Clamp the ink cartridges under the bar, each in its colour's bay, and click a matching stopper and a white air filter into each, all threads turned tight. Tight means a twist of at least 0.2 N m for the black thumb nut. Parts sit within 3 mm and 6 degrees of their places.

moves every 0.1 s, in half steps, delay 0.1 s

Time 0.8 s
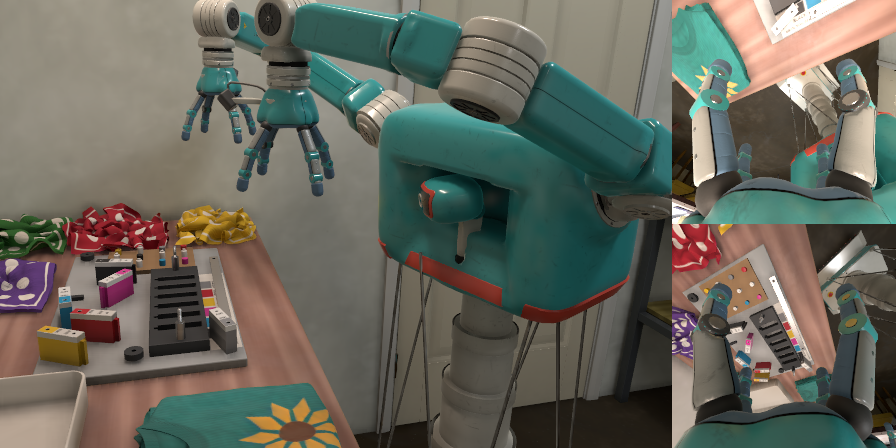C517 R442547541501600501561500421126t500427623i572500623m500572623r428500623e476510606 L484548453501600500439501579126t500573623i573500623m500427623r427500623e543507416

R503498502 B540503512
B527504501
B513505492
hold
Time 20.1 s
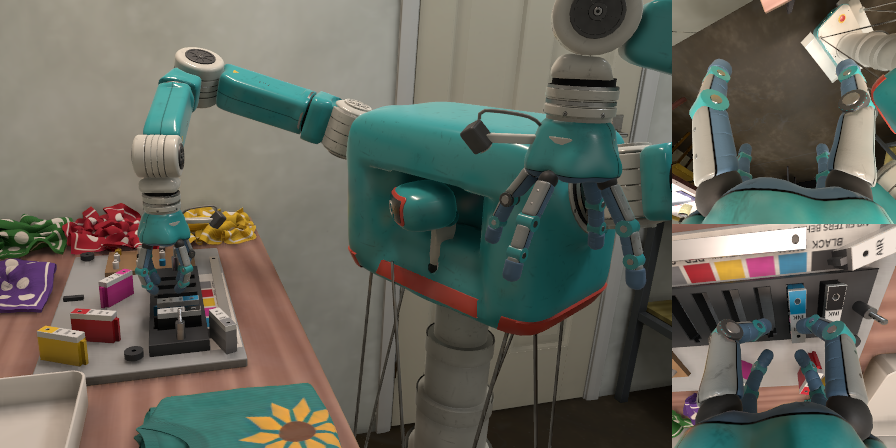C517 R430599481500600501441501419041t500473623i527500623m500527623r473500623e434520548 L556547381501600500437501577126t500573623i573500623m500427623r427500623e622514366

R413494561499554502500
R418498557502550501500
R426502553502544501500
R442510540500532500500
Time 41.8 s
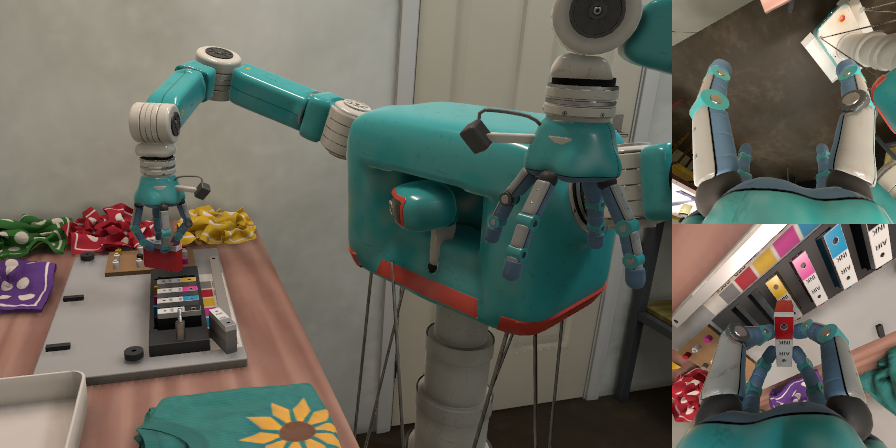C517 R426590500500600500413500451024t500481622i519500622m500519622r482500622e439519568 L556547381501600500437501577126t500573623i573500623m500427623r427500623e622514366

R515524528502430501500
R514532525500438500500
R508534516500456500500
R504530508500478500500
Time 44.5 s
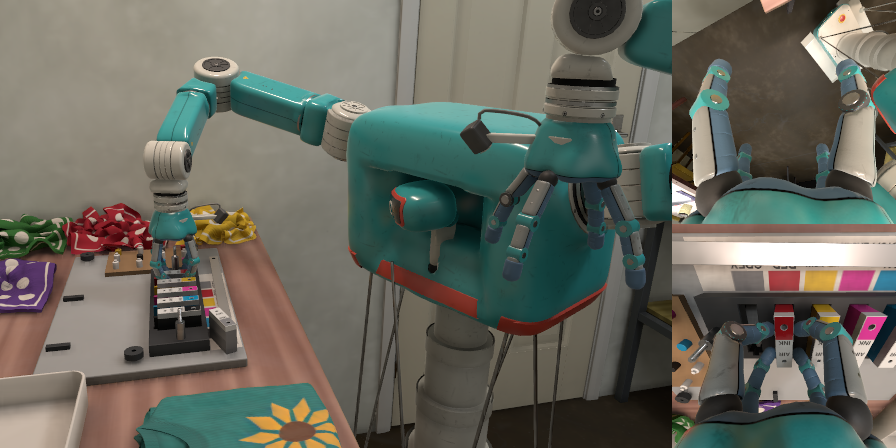C517 R429607506500600502451502413032t500478622i523500622m500523623r478500623e439525571 L556547381501600500437501577126t500573623i573500623m500427623r427500623e622514366

R503474500i504500500
R509466487500514500500t500496500m500504500
R524470466500538500500t500498501i503500501
R534480453501562498500r498500501
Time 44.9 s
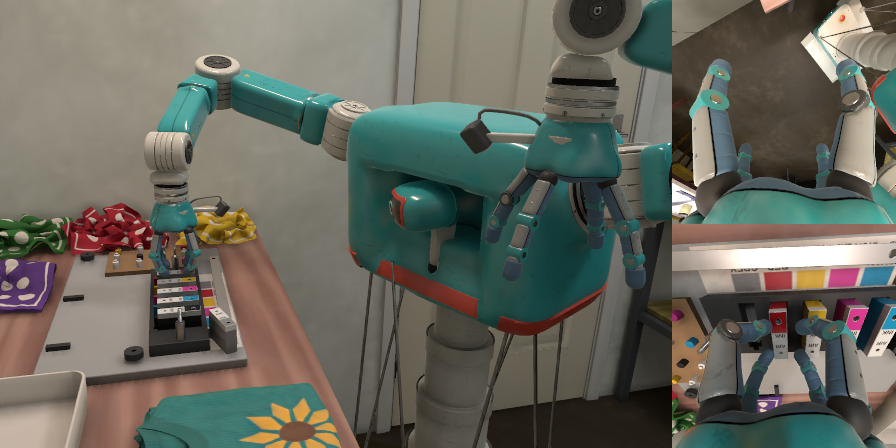C517 R430602504501600502444502417040t500473622i526500622m500527623r474500623e439524571 L556547381501600500437501577126t500573623i573500623m500427623r427500623e622514366

R532488454503578500500r499500500
R528494461503584500500r499500500e488492457
R528496461500588500500e490492459
R527496458500590500500e490496459
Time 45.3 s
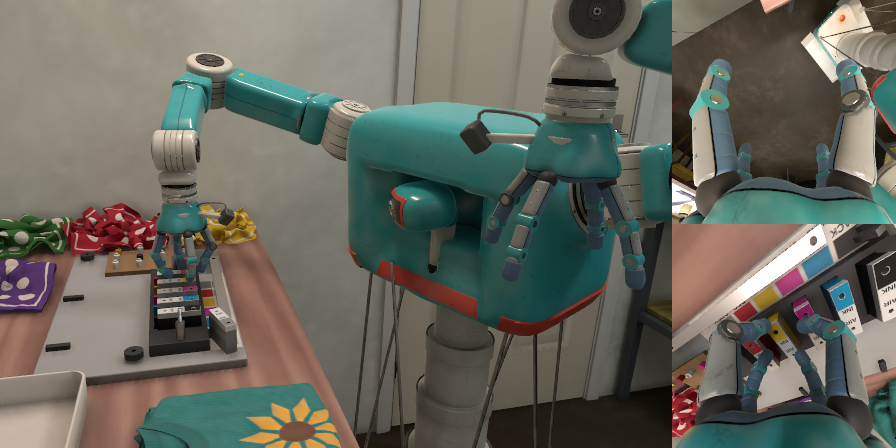C517 R436600494501600503408502460041t500473623i527500623m500527623r473500623e436523562 L556547381501600500437501577126t500573623i573500623m500427623r427500623e622514366

R528498461500588500500e492496455
R528498461500588500500
R528498461500588500500
R528496461500588500500
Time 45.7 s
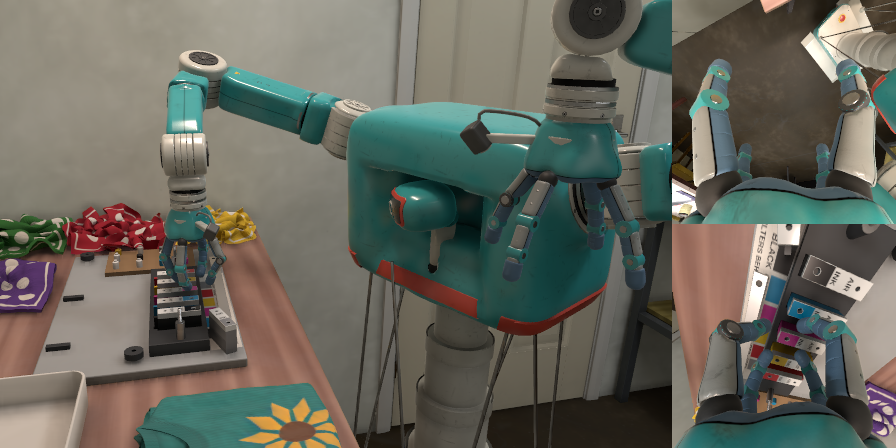C517 R442600485502600501403501524041t500473623i527500623m500527623r472500623e435521553 L556547381501600500437501577126t500573623i573500623m500427623r427500623e622514366

R528496461502588501500
R528498461502588501500e499492453
R526498460499588502500e502490452
R528498461499588502500e503494451
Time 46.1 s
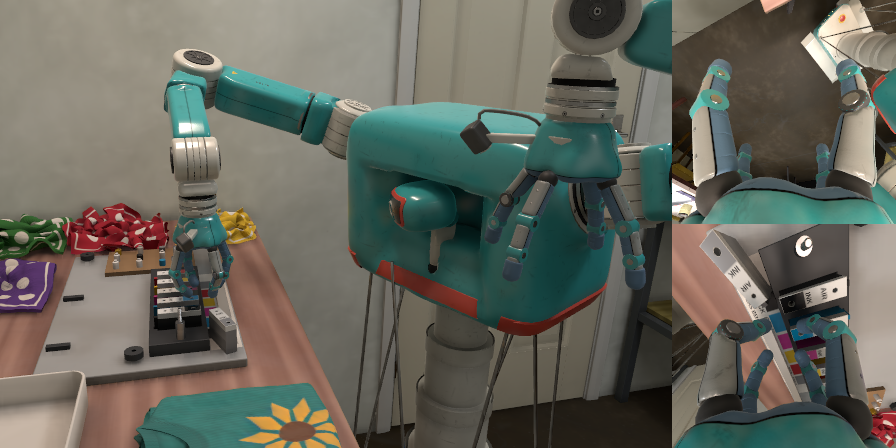C517 R448600476501600501437500578041t500473623i527500623m500527623r472500623e434521543 L556547381501600500437501577126t500573623i573500623m500427623r427500623e622514366

R528498461502590501500e503494451
R529498459502586501500e505494447
R529498459500580503500e508494447
R528502461499562502500e508500451
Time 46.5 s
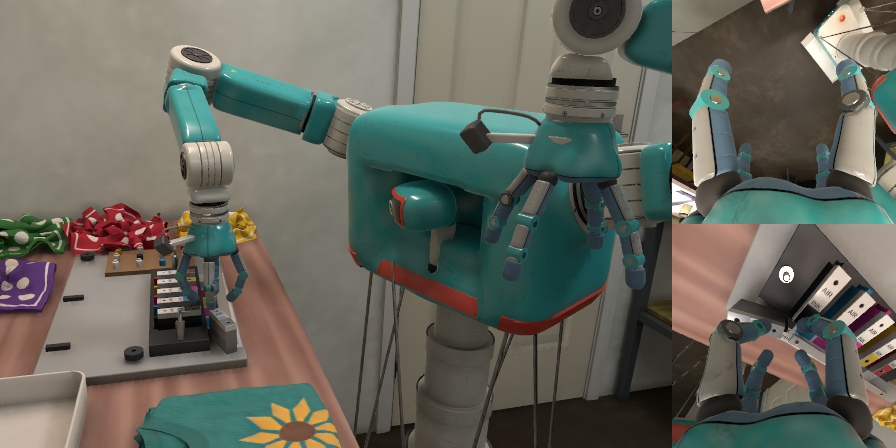C517 R454600467499600501496499600041t500473623i527500623m500527623r472500623e435519532 L556547381501600500437501577126t500573623i573500623m500427623r427500623e622514366

R523506467500536500500e507502459
R515506479500516500500
hold
R503498500
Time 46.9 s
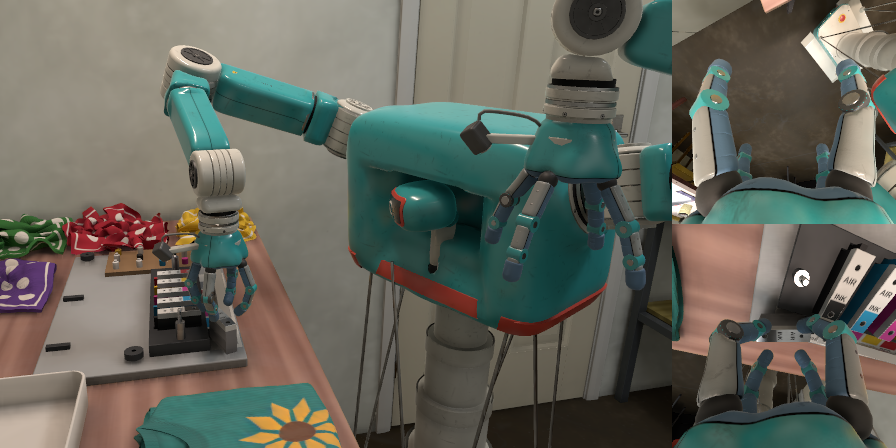C517 R457602461499600501521500598041t500473623i527500623m500527623r472500623e436519523 L556547381501600500437501577126t500573623i573500623m500427623r427500623e622514366

hold
hold
R502506501
R500514503
R500518503
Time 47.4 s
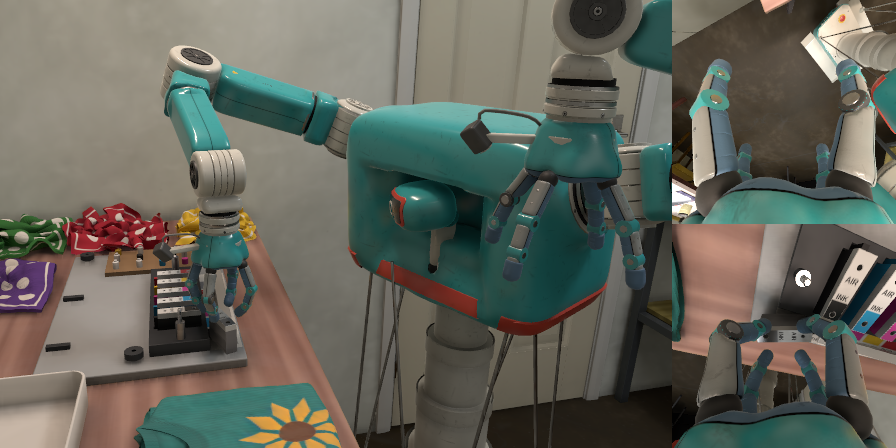C517 R458602461499600501521500598041t500473623i527500623m500527623r472500623e436519523 L556547381501600500437501577126t500573623i573500623m500427623r427500623e622514366

R502516501497500500500
R502508501
hold
R500498500
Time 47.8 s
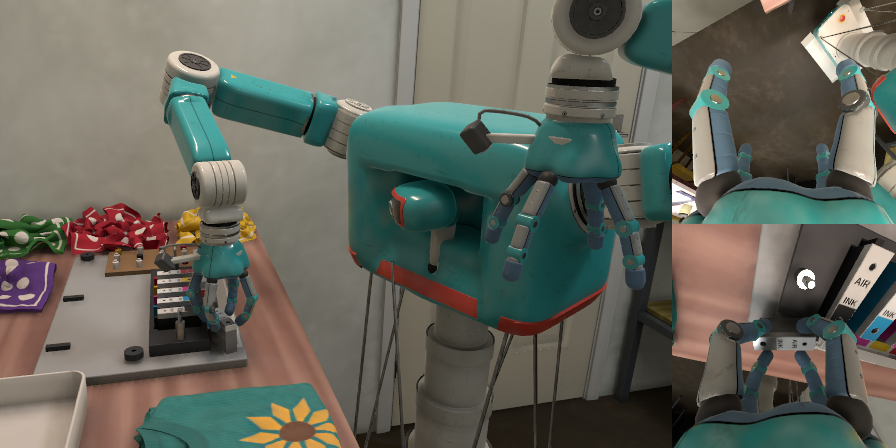C517 R458606461499600500521501598041t500473623i527500623m500527623r472500623e436521522 L556547381501600500437501577126t500573623i573500623m500427623r427500623e622514366

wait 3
R502498501t500506500i495500500m500496500r505500500
R502500501
Rt500506500i495500500m500496500r505500500
Rt500506500i495500500m500496500r505500500
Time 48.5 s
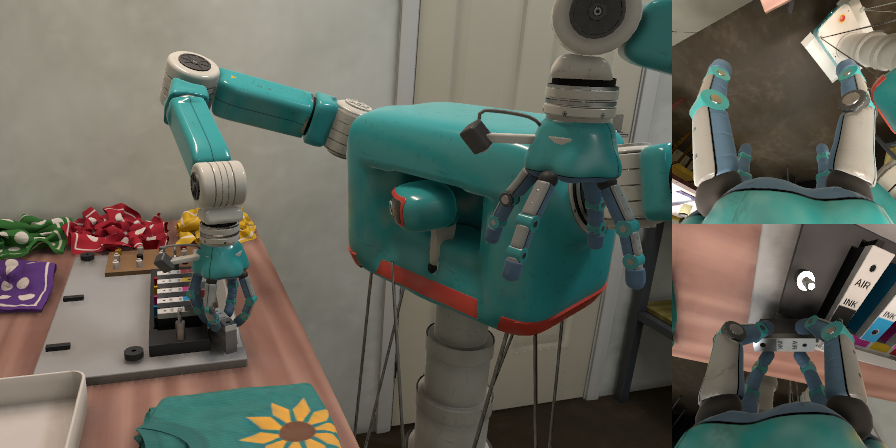C517 R458606461499600499521501598035t500477623i525500623m500525623r475500623e436522522 L556547381501600500437501577126t500573623i573500623m500427623r427500623e622514366

Rt500506500i495500500m500496500r505500500
Rt500501500i495500500m500496501r501500500
Ri494500500m500501500r499500500
Rt500506498i495500498m500496498r506500498
